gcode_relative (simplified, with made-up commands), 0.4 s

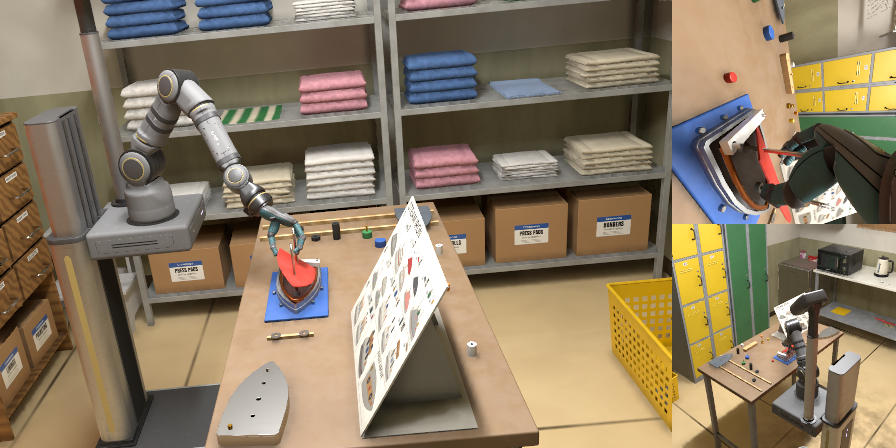R 457 -335 95, -1 -58 -82, 100 -3 1, 37, tips 13 14 104, 17 64 105, 4 63 105. Base. Camera 588 -1821 728, 0 93 -36, 100 -3 -9

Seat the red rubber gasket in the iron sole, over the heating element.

G91 G1 X-0.5 Y-0.1 Z2.5 A0.0 B0.0 C0.0 S45.8
M100 (thumb) 0.6 -17.6 2.7
M100 (index) 1.7 17.5 3.9
M100 (middle) 0.0 12.8 0.0
